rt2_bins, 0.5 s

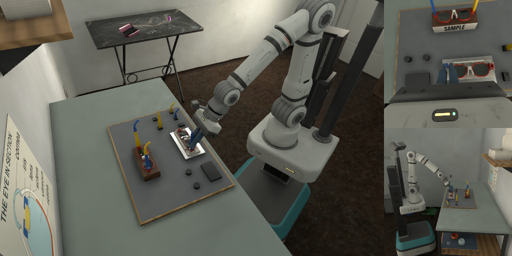R 484 -181 75, 53 -23 -82, -40 -92 0, 5. Base. Camera 987 247 741, -57 -48 -67, -65 76 0

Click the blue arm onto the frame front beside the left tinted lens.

0 129 127 122 128 128 128 255 128 128 128
